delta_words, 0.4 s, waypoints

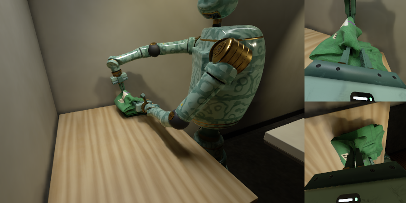R -209 403 1117, 25 97 7, 87 -25 42, 5. L -113 464 1041, -58 11 81, 81 0 58, 29. Base. Camera 560, 0 40 92, 100 0 0

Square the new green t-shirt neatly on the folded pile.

R right 0 tipaway 0 close 1 L left 5 down 1 away 7 tipaway 0 B500500500
